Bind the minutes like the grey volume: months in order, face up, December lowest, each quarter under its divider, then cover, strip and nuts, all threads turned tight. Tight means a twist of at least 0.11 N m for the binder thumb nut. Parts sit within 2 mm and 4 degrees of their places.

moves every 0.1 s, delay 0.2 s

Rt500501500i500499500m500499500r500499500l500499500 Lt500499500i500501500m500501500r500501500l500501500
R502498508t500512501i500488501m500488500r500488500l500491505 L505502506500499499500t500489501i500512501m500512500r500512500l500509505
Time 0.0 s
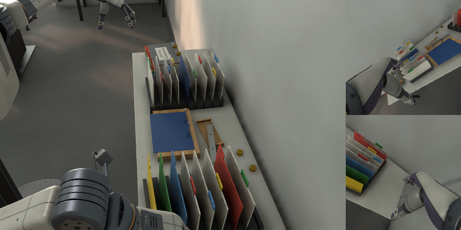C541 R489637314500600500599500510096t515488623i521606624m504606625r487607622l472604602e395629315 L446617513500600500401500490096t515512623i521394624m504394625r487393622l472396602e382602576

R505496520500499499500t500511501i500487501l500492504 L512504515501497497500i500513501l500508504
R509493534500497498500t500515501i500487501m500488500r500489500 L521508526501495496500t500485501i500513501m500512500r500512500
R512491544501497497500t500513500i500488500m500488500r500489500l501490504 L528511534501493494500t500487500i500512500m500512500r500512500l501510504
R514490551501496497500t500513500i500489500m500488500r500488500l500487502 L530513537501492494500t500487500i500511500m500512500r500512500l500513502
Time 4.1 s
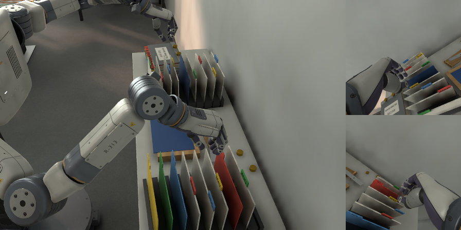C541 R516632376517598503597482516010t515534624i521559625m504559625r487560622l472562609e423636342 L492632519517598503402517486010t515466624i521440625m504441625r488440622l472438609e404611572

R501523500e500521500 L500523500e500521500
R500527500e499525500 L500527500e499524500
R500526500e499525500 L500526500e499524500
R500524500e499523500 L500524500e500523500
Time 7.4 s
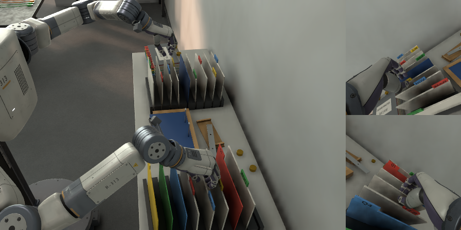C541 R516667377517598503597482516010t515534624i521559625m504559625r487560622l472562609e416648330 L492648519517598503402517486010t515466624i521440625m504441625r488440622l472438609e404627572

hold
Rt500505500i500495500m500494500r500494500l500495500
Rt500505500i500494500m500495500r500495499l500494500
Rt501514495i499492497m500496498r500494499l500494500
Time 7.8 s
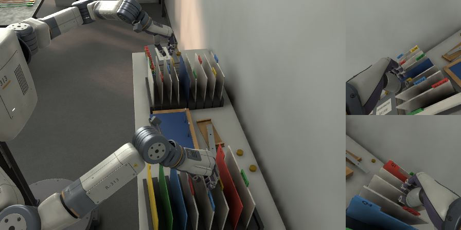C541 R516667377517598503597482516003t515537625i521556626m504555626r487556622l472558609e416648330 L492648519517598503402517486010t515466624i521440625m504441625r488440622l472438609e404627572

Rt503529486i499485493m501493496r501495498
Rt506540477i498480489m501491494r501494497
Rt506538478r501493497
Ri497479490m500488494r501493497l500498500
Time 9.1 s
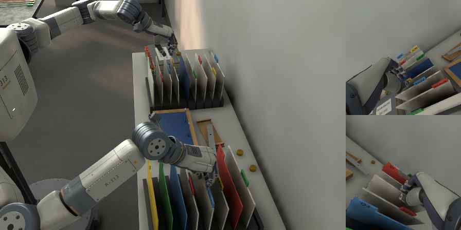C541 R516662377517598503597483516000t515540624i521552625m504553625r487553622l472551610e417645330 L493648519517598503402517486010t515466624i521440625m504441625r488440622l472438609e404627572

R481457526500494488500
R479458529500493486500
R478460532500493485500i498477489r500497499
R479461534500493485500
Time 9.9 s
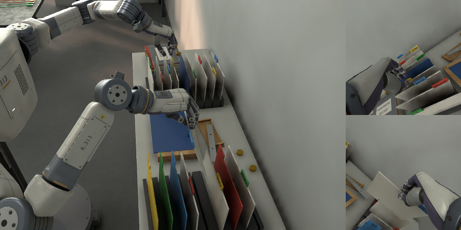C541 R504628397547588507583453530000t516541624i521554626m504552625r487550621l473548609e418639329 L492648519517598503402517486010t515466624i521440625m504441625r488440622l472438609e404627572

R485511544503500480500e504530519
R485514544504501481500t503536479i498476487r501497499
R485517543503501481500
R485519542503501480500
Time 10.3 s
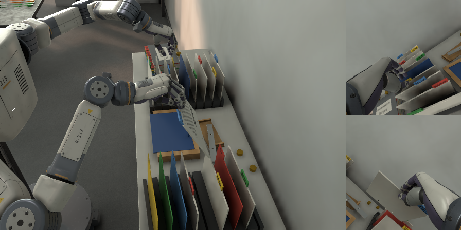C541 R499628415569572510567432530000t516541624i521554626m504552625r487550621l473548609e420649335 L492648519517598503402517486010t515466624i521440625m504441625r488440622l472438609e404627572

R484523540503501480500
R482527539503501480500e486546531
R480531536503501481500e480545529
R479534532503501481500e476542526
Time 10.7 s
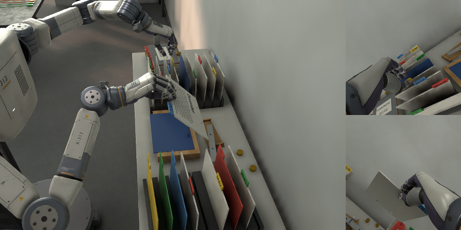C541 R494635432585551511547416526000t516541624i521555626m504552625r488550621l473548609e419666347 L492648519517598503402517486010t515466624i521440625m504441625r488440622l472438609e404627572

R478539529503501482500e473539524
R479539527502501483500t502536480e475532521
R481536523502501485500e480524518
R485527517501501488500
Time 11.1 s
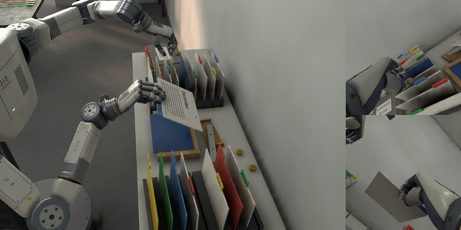C541 R486648446595528511525406522000t517541624i521555626m504552625r488550621l473548609e410683358 L492648519517598503402517486010t515466624i521440625m504441625r488440622l472438609e404627572

R491516510501501492500
R496507504
R499501501
hold
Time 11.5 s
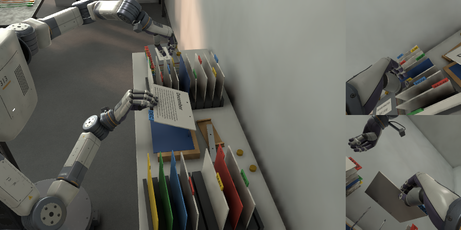C541 R480659453599511510509402520000t516541624i521555626m504552625r488550621l473548609e404691364 L492648519517598503402517486010t515466624i521440625m504441625r488440622l472438609e404627572

hold
hold
Rt501536480
R500501499500500499500
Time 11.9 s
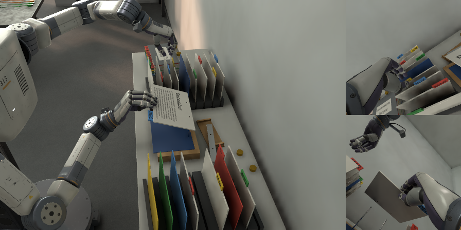C541 R480660454599511510508402520000t516541624i521555626m504552625r488550621l473548609e404691365 L492648519517598503402517486010t515466624i521440625m504441625r488440622l472438609e404627572

R499511499500499494500
R497523499501498489500
R496529498501498487500
R496527499501498487500 L500502500
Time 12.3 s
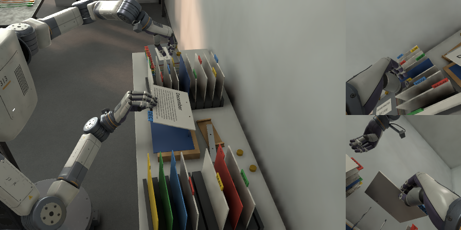C541 R480662453599506511503402520000t516541624i521555626m504552625r488550621l473548609e404691364 L492648519517598503402517486010t515466624i521440625m504441625r488440622l472438609e404627572

R497519499501499492500 L500510500
R498511500 L500521499
R499506500 L500527499
R500506501 L500528499
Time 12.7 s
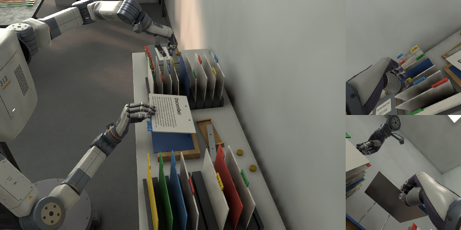C541 R478671453599491513489402519000t516541624i521555626m504552625r488550621l473548609e403692364 L493651519517598503402517486010t515466624i521440625m504441625r488440622l472438609e403628573

R500507501 L500526499
R500508501 L499524500
R500507499t500536480r501496498 L500519500
R501507498 L499515500t500495500i500505500m500504500r500506500l500505500
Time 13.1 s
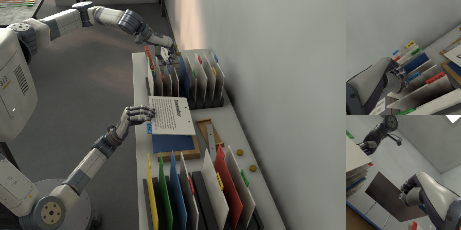C541 R478674453599491513489402519000t516541624i521555626m504552625r488550621l473548609e403692365 L493661518517598503402517486010t515466624i521440625m504441625r488440622l472438609e402631573

R501507499 L500508500
R500507500 L499504500t500495500i500505500m500504500r500506500l500505500
R499504501 Lt500497500i500506500m500504500l500506500
Lt500500499m500504501r500501499
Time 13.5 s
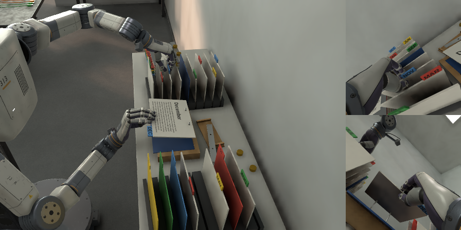C541 R478677453599492513489402519000t516541624i521555626m504552625r488550621l473548609e402692366 L492667518517598503402517486003t515462625i521444626m504444625r487445622l472442609e401632573

R500500500 Lt500500499i500501499m500502500r500500499
Lt501482494i499508496m500502498r500503499l501503500
Lt503467486i499514493m500505496r501503499
R500505500500500501500 Lt505459478i498521490m501509495r501505498
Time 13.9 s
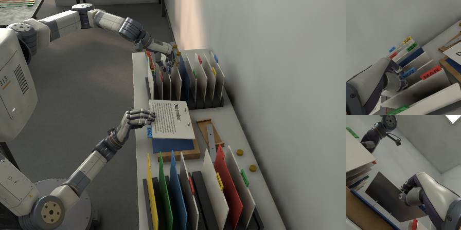C541 R478677453599492513489402519000t516541624i521555626m504552625r488550621l473548609e402693366 L492666518517598503402517486002t515464625i521447626m504447626r487446622l472447609e401632573

R500514500499500503500 Li498522489m501510494r501507497l501502499
R501521500499500504500t499519492i499487495m500495498r500498499 Lm501511494l500503499
R501523500499500504500t500499500i500499500m500499500r500499500 Lt505463479
R500518500500500503500t500498500i500502500m500502500r500502500l500502500 Ll501503499
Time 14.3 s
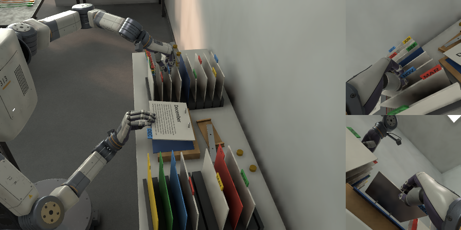C541 R478680453599493513491402519000t516541624i521555626m504552625r488550621l473548609e402693366 L492667518517599503402517487000t515459624i522447626m505446625r488445622l473448610e401632573

R500510500500500502500t500496500i500504500m500504500r500505500l499504500
Rt499495500i500507500m500509500r500507500l499513500
Rt499494500i500506499m500507500r500509500l499512501
R496501500t498494500i499503499r500507500l500509500
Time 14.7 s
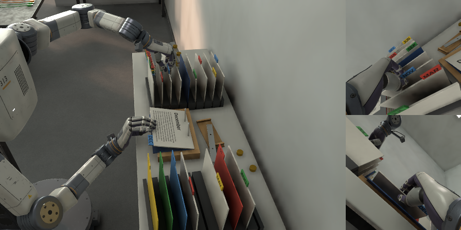C541 R478687453599498513495402519003t516538624i521557626m504554625r488552621l473550609e400694367 L492667518517599503402517487000t515459624i521447626m505446625r487446622l472448610e401632573

R489504499i500500499l500505500
R478504497t499498500i500499500 L500495500
R467502495 L500486500
R466490494500500503500e485503483 L500473499500499499500
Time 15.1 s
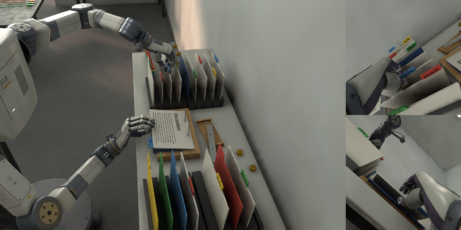C541 R475688453599498513496402519017t515530624i521562625m504561625r488561621l472562609e398695366 L492667518517599503402517487000t515459624i521447626m505446625r487446622l472449610e401632573

R474473494500501509500t500503500e487501482 L499461496500500498500
R490457493499501513500t501505499i500499500m500499500r500499500l500498500e492498484 L498454489501502496500
R505450491499501515500t502514496i499494498m500496499e499496489 L496451480503504494500
R516447488499501515500t501505499i500498500m500499500e508493493 L495452473504506491500
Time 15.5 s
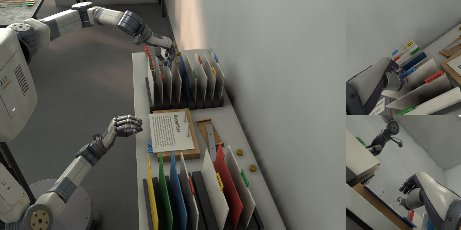C541 R465684451599503513501402519016t515530624i521561625m504561625r488561621l472564609e393696361 L492658518518598502402518487000t515459624i521447626m505446625r487446622l472449610e402630573

R521448485499501515500t501512496i500494498m500497499e516490496 L495453469504508490500
R523453479499501516500t499495502i500502501m500501500e521485493 L495457467504508488500
R525458472499501518500t500501500i500499500m500498500e526478488 L494461465505507487500
R526466465499501519500t499492503i500503502m500501501e527472481 L495472464505506485500
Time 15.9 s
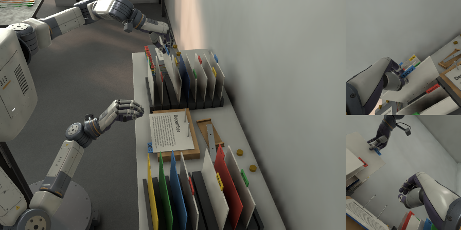C541 R469664446596525511522405520003t516540622i521557624m504559625r488560621l472562609e395694357 L491638508529595505405529496000t516459624i520446626m505447624r488449621l473451609e407626570

R527472460499502519500i500502501e525468475 L497486464504504483500
R526478456499502519500e520464470 L499499465504503481500
R526482454499501519500m500501500e515462467 L500507465503502480500i499524488m500509495
R525486452499501519500e509462466 L500512466503501480500
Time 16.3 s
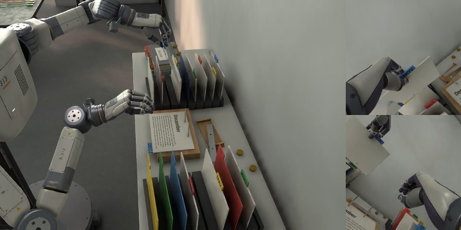C541 R480649431586551508548415520009t515535624i521559626m504559625r488560621l472562609e407679347 L489626493552585507414551506000t516459624i520446626m505447624r488449621l473451609e416625564

R524490452499502519500e506462468 L499514467503501481500
R522492452499502520500 L498516467503501481500
R520494453499502520500 L498519467503501480500e519522477
R518497455499501520500 L496521468503500480500
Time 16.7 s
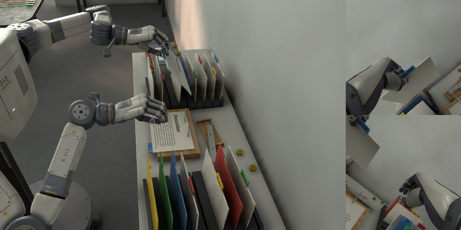C541 R488645413572569507567428520010t515534624i521559626m504559625r488560621l472562609e409668336 L489629481570570509429570510000t516459624i520446626m504447624r488449621l473451609e421630559

R516501457499501520500 L495524469503500480500
R514504458499502520500 L492530471503501480500
R513506459500502519500 L489535472503501480500t503464480m501508496
R511509460499502519500 L487539473503501480500e506534474
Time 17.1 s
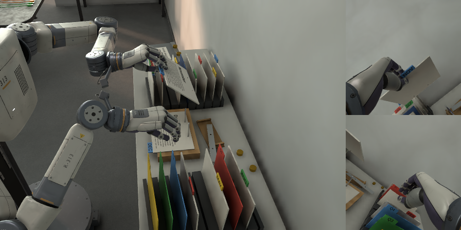C541 R494644395551586504584449519010t515534624i521559626m504559625r488560621l472562609e409655327 L488637468587549511450586513000t516459624i520445626m504447624r488449621l473451609e428640550

R511511460499501519500 L485542474503501481500e504532473
R509514467499501516500 L486538477503501483500e502529475
R505517480500501509500 L488529483502501487500e500523480
R502515492500501504500 L493518490501500492500e500514487
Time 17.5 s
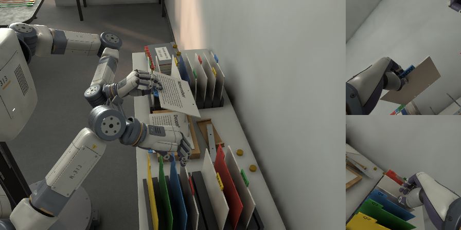C541 R498648378526597503595474517010t515534624i521559626m504559625r488560621l472562609e409649323 L483652457597523511475595516000t516459624i520445626m505447625r488449621l473451609e430654539

R500509498 L497507496500500496500
L499502499
hold
hold
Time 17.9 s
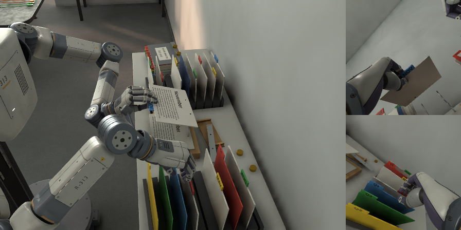C541 R499654372517598503597483515010t515534624i521559626m504559625r488560621l472562609e408649323 L480660452599511510488598518000t516459624i520445626m505447625r488449621l473451609e430661533

hold
hold
hold
L498511500501501495500
L496523500501503490500
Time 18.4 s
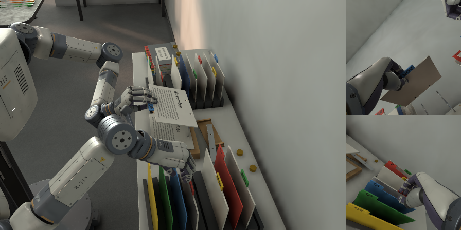C541 R499654372517598503597483515010t515534624i521559626m504559625r488560621l472562609e408649323 L480660452599510510488598518000t516458624i520445626m505447625r488449621l473451609e430661534

L495530500502504488500t502465480i499525487m500509495r501502499
L495527500501504489500
L497518499501502493500e493514497
L499510499e493512499
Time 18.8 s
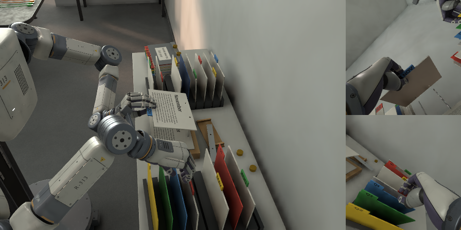C541 R499654373517598503597482515010t515534624i521559626m504559625r488560621l472562609e408649323 L479667452600500507499598519000t516458624i520445626m505447625r488449621l473451609e428665533

L500507500
L500506501
L500507501
L499507500
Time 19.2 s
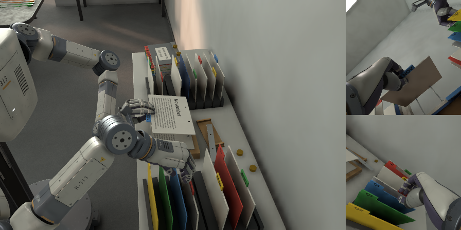C541 R499654373517598503597482515010t515534624i521559626m504559625r488560621l472562609e408649323 L478672452600494505505598520000t516458624i521445626m504447625r488449621l473451609e426669532

L500507499
L500507498
L500508499500500501500
L500507501
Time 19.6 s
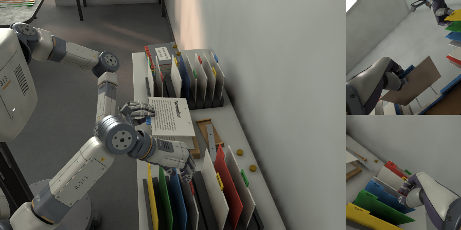C541 R499654373517598503597482515010t515534624i521559626m504559625r488560621l472562609e408649323 L478675452600494505505598520000t516458624i521445626m504447625r488449621l473451609e425671531

hold
L500502501
Lt501465480i498526487r500502499
hold
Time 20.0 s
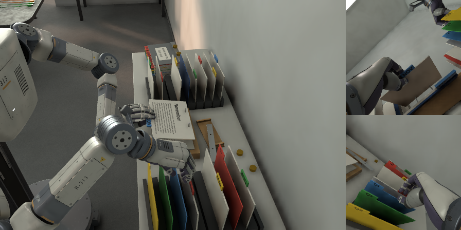C541 R499654373517598503597482515010t515534624i521559626m504559625r488560621l472562609e408649323 L478677452600495505504598520000t516458624i521445626m504447625r488449621l473451609e424672531

hold
L500508500500500502500
L500516500499500504500t500473487i498519491m501507497r500502499
L500521500499500504500t500490497i499507498m500502499r500501500
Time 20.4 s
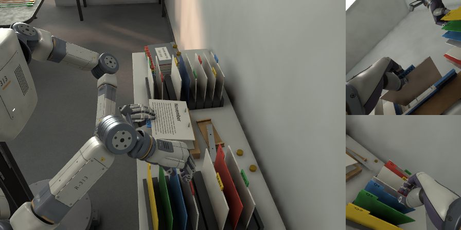C541 R499654373517598503597482515010t515534624i521559626m504559625r488560621l472562609e408649323 L478678452600495505504598520000t516458624i522445626m504447625r488448621l473451609e424672531

L500519500499500503500t500501500i500499500m500499500r500499500l500499500
L500512500500500502500t500503500i500497500m500497500r500497500l500496500
Lt500504500i500495500m500495500r500495500l500495500
Lt499506500i500494499m500493500r500492500l499488501
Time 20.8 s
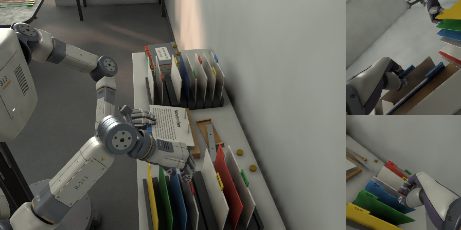C541 R499654373517598503597482515010t515534624i521559626m504559625r488560621l472562609e408649323 L478685452600500505499598519000t516460625i521444627m504446625r488448621l473451609e422675530

L498501500t499507499i500496499m500495500l499491500e502498499
L493503499t498506499i500499499l500493500e499501499
L485504498r500498501l500496500e492508500
L472503496e484515503
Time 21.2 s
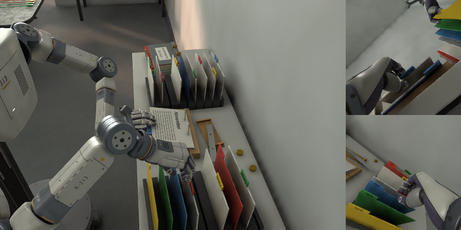C541 R499654373517598503597482515010t515534624i521559626m504559625r488560621l472562609e408649323 L478687452600500505499598519014t516468624i521438625m504439625r488440621l473440609e422675529

L464498495500500501500e479518506
L470482497499499506500t500499500e481512511
L485465501497498511500t501497501i500502500m500502500r500502500l500501500
L505454507496498513500t501496501
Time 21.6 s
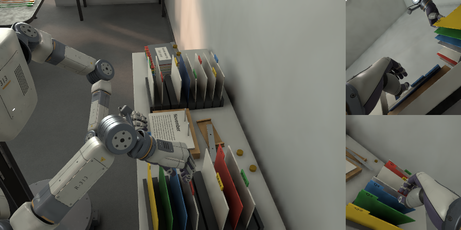C541 R499654373517598503597482515010t515534624i521559626m504559625r488560621l472562609e408649323 L468687451600501505498598519016t514470624i521439625m504439625r488439622l473437609e417680531

L520452511497498513500t501500500i499500500m500499500
L529453515497498513500t501492498i499505499m500502500e513475515
L532456518497498513500t500498500i500501500m500499500e514472515
L535460522496498514500t501491498i500504499m500502500e512470517
